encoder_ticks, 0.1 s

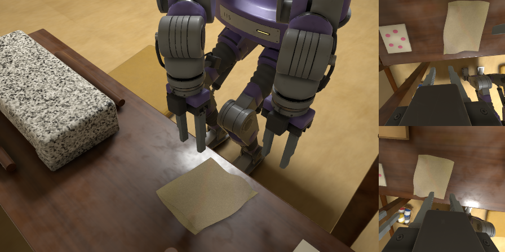R joints -35 47 110 -2 76 35, 470 226 119, 0 11 -99, 0 -99 -11, 40. L joints 24 24 128 5 79 -25, 389 378 128, 0 0 -100, 0 -100 0, 33. Torso joints 129. Camera 823 565 657, -50 -49 -71, -70 71 0
1645,2585,3299,2027,2918,2445,40,2323,2325,3503,2105,2948,1764,33,129

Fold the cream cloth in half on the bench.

1658,2586,3403,2108,2868,2411,15,2288,2386,3551,2098,2945,1801,11,129
